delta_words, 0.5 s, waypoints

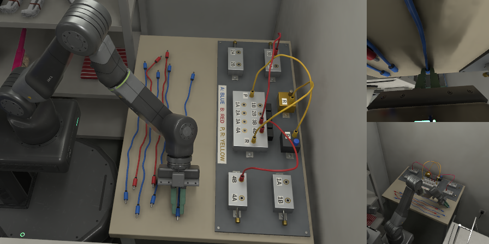R -14 1132 502, -2 71 -71, 100 0 -3, 10. Base. Camera 1948, 0 82 57, 100 0 0

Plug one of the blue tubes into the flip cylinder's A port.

R right 13 up 65 near 2 tipaway 21 cw 19 tipright 4 close 10 B500500500
